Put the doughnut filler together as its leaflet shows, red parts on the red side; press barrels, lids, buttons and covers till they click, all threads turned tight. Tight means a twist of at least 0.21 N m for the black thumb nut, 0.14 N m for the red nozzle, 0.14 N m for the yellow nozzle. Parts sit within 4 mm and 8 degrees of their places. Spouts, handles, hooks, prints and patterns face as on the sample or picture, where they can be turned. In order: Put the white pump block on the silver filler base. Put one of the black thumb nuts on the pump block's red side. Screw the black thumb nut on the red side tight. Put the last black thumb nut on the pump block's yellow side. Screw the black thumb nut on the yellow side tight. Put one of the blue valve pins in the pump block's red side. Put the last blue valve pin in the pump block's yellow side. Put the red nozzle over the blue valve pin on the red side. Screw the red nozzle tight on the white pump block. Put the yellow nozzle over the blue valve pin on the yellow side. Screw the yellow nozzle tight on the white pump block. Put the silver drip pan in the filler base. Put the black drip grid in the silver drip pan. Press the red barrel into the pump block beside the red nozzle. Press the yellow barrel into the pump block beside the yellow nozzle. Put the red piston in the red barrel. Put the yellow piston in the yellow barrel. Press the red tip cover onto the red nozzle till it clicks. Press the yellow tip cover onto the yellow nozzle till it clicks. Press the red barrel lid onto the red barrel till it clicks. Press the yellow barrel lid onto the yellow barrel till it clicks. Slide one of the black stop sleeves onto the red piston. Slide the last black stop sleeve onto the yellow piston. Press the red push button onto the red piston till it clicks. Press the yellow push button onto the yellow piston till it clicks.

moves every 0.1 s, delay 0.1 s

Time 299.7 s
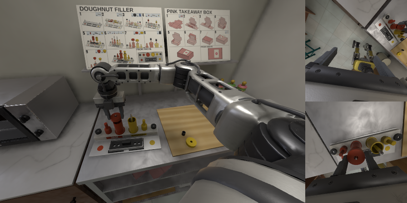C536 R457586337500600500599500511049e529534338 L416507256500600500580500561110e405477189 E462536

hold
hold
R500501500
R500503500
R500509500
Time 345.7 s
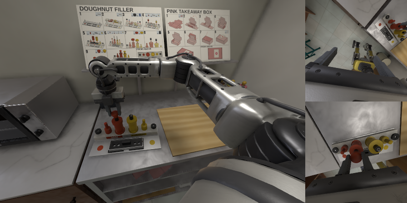C536 R456581337500600500599500511032e528529338 L416507256500600500580500561110e405477189 E462536

R500517500
R500518500
hold
hold
R500509501
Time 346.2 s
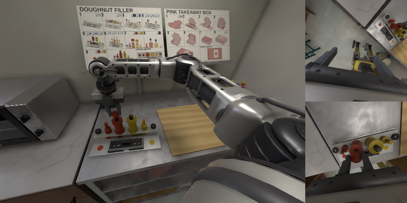C536 R456581337500600500599500511032e528529338 L416507256500600500580500561110e405477190 E462536

R500502500
R500500500
R500500500500500500514
hold
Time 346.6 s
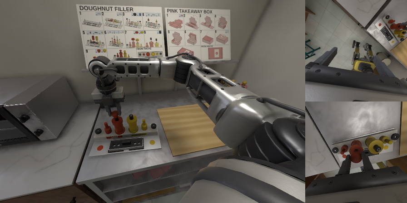C536 R457581337500600500599500511033e529528337 L416506256500600500580500561110e405476189 E462536

hold
hold
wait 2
R501490500
R505480502501502500500
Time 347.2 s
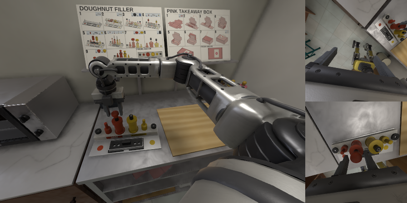C536 R457580337500600500599500511046e529528337 L416507256500600500580500561110e405476189 E462536

R517480506501505500500
R531486510501507500500
R538495512502509500500
R541502513502509500500
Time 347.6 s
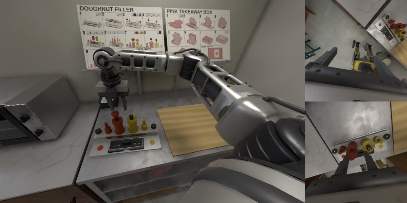C536 R466573340500600502600500503046e540525338 L416507256500600500580500561110e405477189 E462536

R544507514501509500500
R547509515501509499500
R549510516502508499500
R549510516502508499500
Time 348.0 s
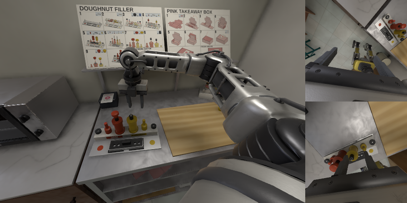C536 R486576346500600504599500489046e560528336 L416507256500600500580500561110e405477189 E462536

R550510516501509500500
R550510516502509500500e542503483
R549510516502508499500e540503481
R549510516502508499500e537503479
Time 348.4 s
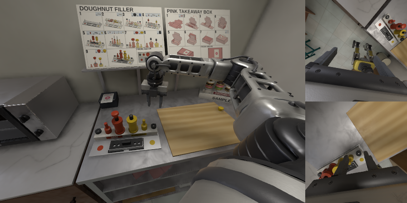C536 R508581353501600507597501476046e578530329 L416507256500600500580500561110e405477189 E462536

R550510516501509499500
R549509516501509499500
R550510516502509499500
R550510516502509499500
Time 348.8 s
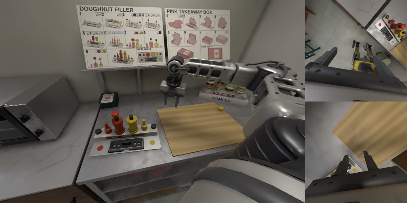C536 R530585360503600509593500464046e592532319 L416507256500600500580500561110e405477189 E462536

R550509516502509499500
R550509516502509499500
R549510516502508499500
R549510516501508499500
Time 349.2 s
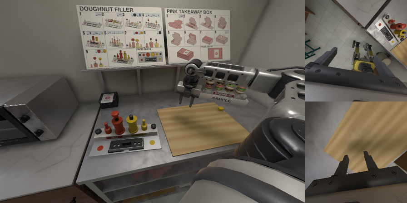C536 R552589367506599511587500451046e601533310 L416507256500600500580500561110e405477189 E462536

R550510516501509499500
R550509516502509498500
R549509515502509498500
R548509515502509499500e505502494
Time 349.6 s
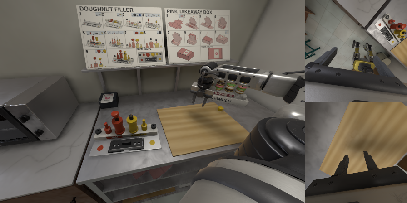C536 R574593374509599512580500440046e605532305 L416507256500600500580500561110e405477189 E462536

R549510515502508499500e503503496
R548510515501508499503e500502500
R548510515501509498500e497500504
R548510516502509498500e495500507
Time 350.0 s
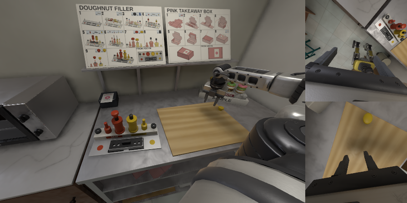C536 R595597381512599512572500430049e605532305 L416506256500600500580500561110e405476189 E462536

R548511515502509498500
R546512514501508498500
R537515512501506499500
R525516509501505499500
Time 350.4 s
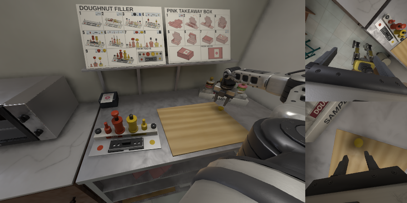C536 R616602387516598512562500422049e600534311 L416506256500600500580500561110e405476189 E462536

R512512504
R503507501
hold
hold
